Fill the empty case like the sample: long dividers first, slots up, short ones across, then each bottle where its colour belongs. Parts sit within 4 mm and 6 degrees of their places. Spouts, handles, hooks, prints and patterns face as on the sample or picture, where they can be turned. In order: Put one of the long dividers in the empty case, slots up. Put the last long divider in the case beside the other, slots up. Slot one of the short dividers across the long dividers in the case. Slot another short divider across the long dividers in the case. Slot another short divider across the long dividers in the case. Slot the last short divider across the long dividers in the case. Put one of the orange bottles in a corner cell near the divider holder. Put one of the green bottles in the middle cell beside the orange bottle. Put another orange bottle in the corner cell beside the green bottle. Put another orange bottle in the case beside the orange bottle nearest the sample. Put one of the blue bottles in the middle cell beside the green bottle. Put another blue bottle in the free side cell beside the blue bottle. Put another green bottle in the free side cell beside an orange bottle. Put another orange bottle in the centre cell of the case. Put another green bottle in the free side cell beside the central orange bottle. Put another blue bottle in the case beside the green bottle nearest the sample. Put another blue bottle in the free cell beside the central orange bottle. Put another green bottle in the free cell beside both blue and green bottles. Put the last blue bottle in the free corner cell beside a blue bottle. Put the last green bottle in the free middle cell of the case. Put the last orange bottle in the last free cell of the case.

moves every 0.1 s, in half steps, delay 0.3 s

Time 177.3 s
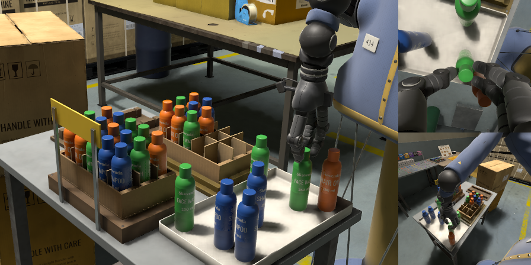C524 R566635538500600500558500582024t500476677i515523678m485522678e515500621

Rt500504499i500497499m500497499
Rt500508497i500495498m500495498
R502494498
R502468498500502500500e506482515
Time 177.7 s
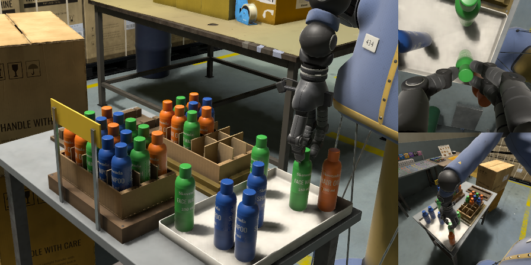C524 R566635538500600500558500582018t500478677i515518679m485519679e516499621

R504436500500504500500t500508497i500494497m500494498e513464528
R504406502500514500500e516452540
R502394504500522498500e515452546
R493390509500530498500t500509497i500493498m500493498e512454554
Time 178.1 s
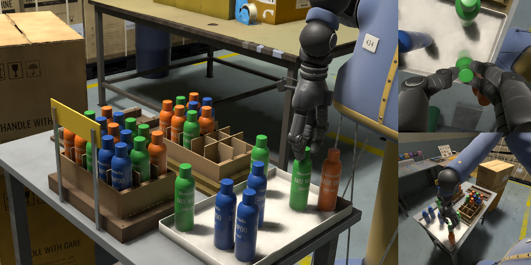C524 R566633538501600500558500581016t500479677i515518679m485518678e516498622

R483394522502534500500t500510496i500492497m500492497e509456563
R471404539502534500500e501464575
R462418554502536498500e492472588
R450436567502536498500t500510497e485482597
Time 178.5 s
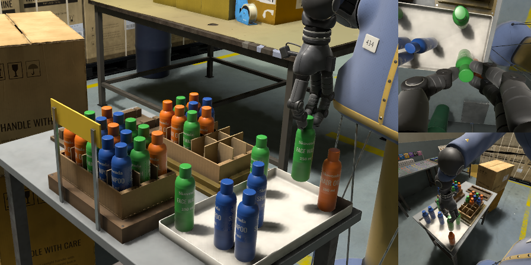C524 R566612539501600499569500572016t500480676i515518678m485518678e519487633

R441454576502534498500e480492600
R436470581502532500500e478502602
R438482583502530500500e476508600
R438492585502530500500e479514598
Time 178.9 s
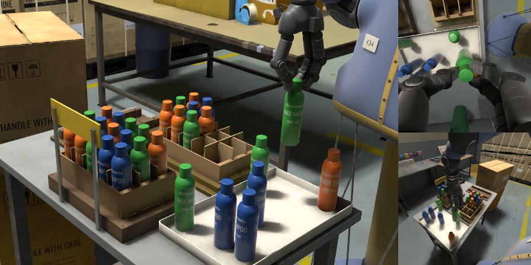C524 R557595550502600499585499552015t500480676i515518678m485518678e518481651

R436496585502528500500e481516596
R436500585502526500500e489514595
R436500583502526500500e511494594
R438506581502528500500e514496590
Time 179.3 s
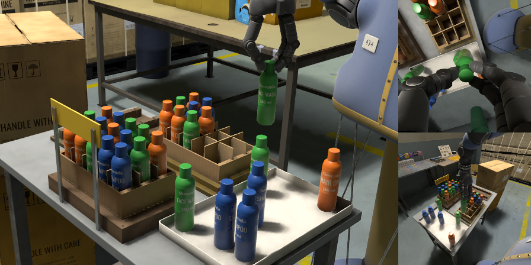C524 R543591567503600499595498531015t500480677i515518678m485518678e513482673

R440508580502528500500e502512585
R443520576502530500500e489530577
R448530568502530500500e486536567
R464538550504526500500
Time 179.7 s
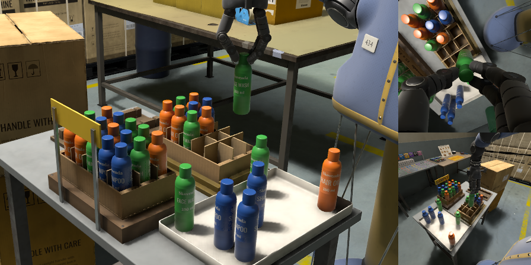C524 R528592585503600498599497511015t500480677i515518678m485518678e514483694

R483538526502518500500
R497524508502510502500
R502508500
hold
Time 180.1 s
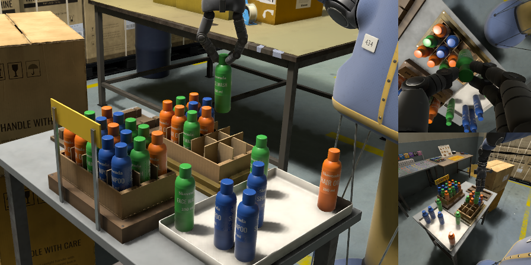C524 R517598600504600499599496491015t500480677i515518678m485518678e511489708

hold
R504516502500502502500
R504534502498504504500
R504538500
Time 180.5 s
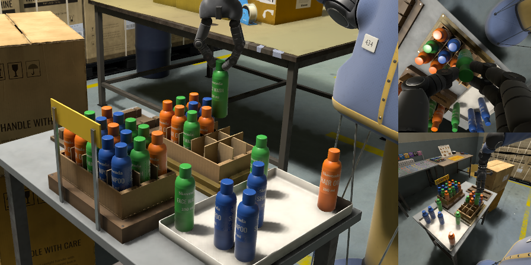C524 R516602601503600499599497486015t500480677i515518678m485518678e509491708

R502532498
R504538498e487518492
R504548498
R504562498
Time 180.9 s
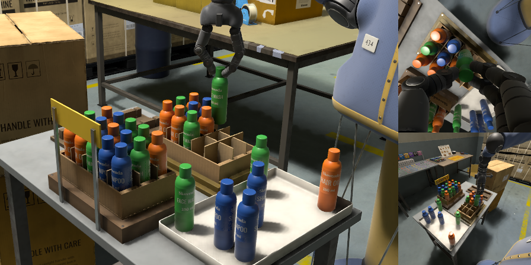C524 R516607601502600498599498484015t500480677i515518678m485518678e507494708

R504572498
R502568500e473538487
R502556500e481530488
R504538500
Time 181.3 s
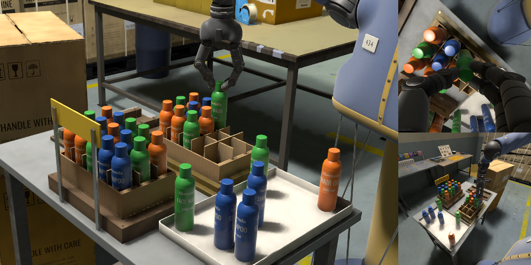C524 R516618601501600498599498484015t500480677i515518678m485518678e503499706

R504522498
R504508500
R504506500
hold
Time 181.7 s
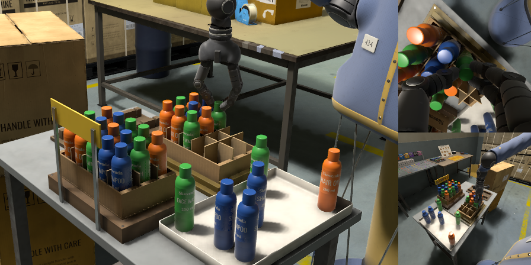C524 R516631601502600498599498484015t500480677i515518678m485518678e499505702

hold
Rt500505498i500496499m500496499
R504504500t500501500i500500501m500500501
R504502500t500499500i500502500m500502500
Rt500498500i500503500m500503500
